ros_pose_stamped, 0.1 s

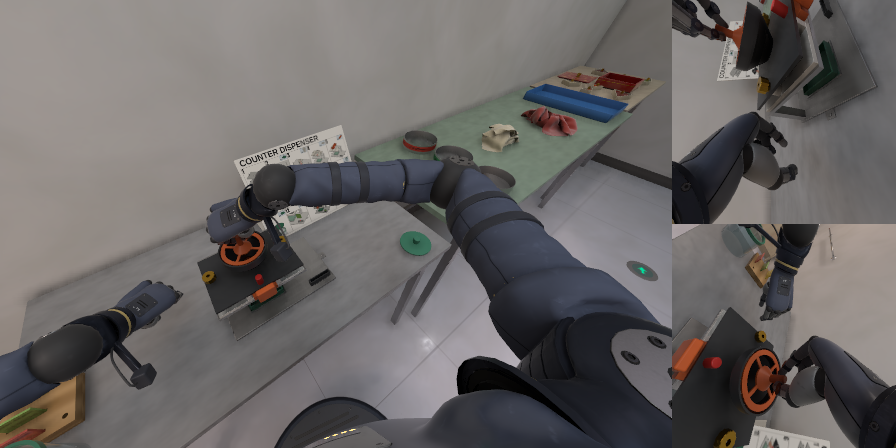R 525 60 248, 49 1 -87, 0 100 1, 1, tips 15 35 124, 16 58 125, 6 45 62, -10 42 56, -22 42 51. L 483 264 122, 39 30 -87, -66 75 -4, 18, tips 15 -24 124, 15 -70 126, 6 -44 74, -10 -40 66, -21 -39 60. Base. Head -21 47. Camera 125 -28 662, 64 -24 -73, -35 -94 0
right_pose: {position: {x: 0.5249, y: 0.0596, z: 0.2481}, orientation: {x: 0.002, y: 0.968, z: 0.004, w: 0.251}}
right_gripper: {position: 0.0014}
right_thumb: {thumb_x: 0.0151, thumb_y: 0.0351, thumb_z: 0.1241}
right_index: {index_x: 0.0163, index_y: 0.0580, index_z: 0.1250}
right_middle: {middle_x: 0.0064, middle_y: 0.0450, middle_z: 0.0625}
right_ring: {ring_x: -0.0104, ring_y: 0.0420, ring_z: 0.0563}
right_little: {little_x: -0.0220, little_y: 0.0419, little_z: 0.0507}
left_pose: {position: {x: 0.4831, y: 0.2637, z: 0.1223}, orientation: {x: -0.344, y: 0.904, z: 0.071, w: 0.243}}
left_gripper: {position: 0.0179}
left_thumb: {thumb_x: 0.0149, thumb_y: -0.0241, thumb_z: 0.1244}
left_index: {index_x: 0.0151, index_y: -0.0701, index_z: 0.1258}
left_middle: {middle_x: 0.0061, middle_y: -0.0438, middle_z: 0.0742}
left_ring: {ring_x: -0.0097, ring_y: -0.0404, ring_z: 0.0657}
left_little: {little_x: -0.0210, little_y: -0.0394, little_z: 0.0597}
base: {forward: 0.0000, left: 0.0000, turn_left: 0.000}
head: {pan: -0.362, tilt: 0.818}

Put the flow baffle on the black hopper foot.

right_pose: {position: {x: 0.5250, y: 0.0597, z: 0.2435}, orientation: {x: 0.002, y: 0.968, z: 0.004, w: 0.251}}
right_gripper: {position: 0.0006}
right_thumb: {thumb_x: 0.0157, thumb_y: 0.0451, thumb_z: 0.1208}
right_index: {index_x: 0.0170, index_y: 0.0479, index_z: 0.1221}
right_middle: {middle_x: 0.0063, middle_y: 0.0445, middle_z: 0.0631}
right_ring: {ring_x: -0.0106, ring_y: 0.0422, ring_z: 0.0562}
right_little: {little_x: -0.0214, little_y: 0.0414, little_z: 0.0508}
left_pose: {position: {x: 0.4829, y: 0.2635, z: 0.1225}, orientation: {x: -0.344, y: 0.904, z: 0.071, w: 0.243}}
left_thumb: {thumb_x: 0.0150, thumb_y: -0.0238, thumb_z: 0.1244}
left_index: {index_x: 0.0149, index_y: -0.0698, index_z: 0.1258}
left_middle: {middle_x: 0.0060, middle_y: -0.0442, middle_z: 0.0738}
left_ring: {ring_x: -0.0098, ring_y: -0.0404, ring_z: 0.0659}
left_little: {little_x: -0.0215, little_y: -0.0393, little_z: 0.0590}
